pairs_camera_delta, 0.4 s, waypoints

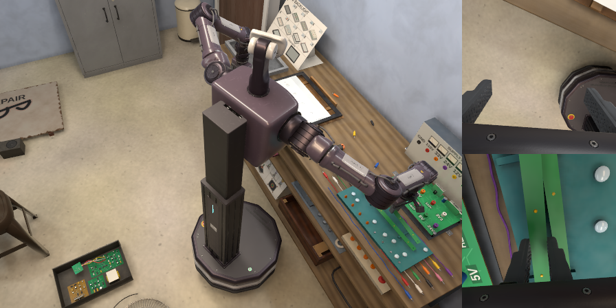R 714 241 1604, -2 62 79, -93 29 -25, 19. L 55 -410 2015, -2 62 78, 68 58 -44, 110. Base. Camera 2223, 2 -62 -78

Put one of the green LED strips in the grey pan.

R: position x=-58 y=+6 z=-7 rotation rx=-0.4 ry=+12.8 rz=+16.4 grip=-9 | L: position x=+0 y=+0 z=+0 rotation rx=+0.0 ry=+0.0 rz=+0.0 | base forward=+0 left=+0 turn_left=+0.0
